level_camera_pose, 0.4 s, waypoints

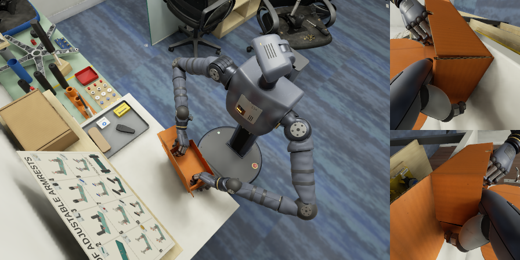R -15 1250 498, -54 70 -46, 66 1 -75, 23, tips 15 27 124, 22 65 125, 4 65 125, -12 66 121, -27 67 109. L 103 1246 305, -59 74 -32, 51 3 -86, 26, tips 15 -26 125, 21 -67 125, 4 -67 125, -12 -68 121, -28 -70 110. Base. Camera 2015, 7 89 45, 100 -7 0
R496812375446570454566501425023t500500500i500500500m500500500r500500500l500500500 L526811326441574468551503414026t500500500i500500500m500500500r500500500l500500500 B500500500

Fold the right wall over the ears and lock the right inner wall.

R498802376446570454566501425033t500495500i500506500m499506500r500506500l500507500 L525795331441574468551503414047t500510500i500490500m500490500r500490500l500490500
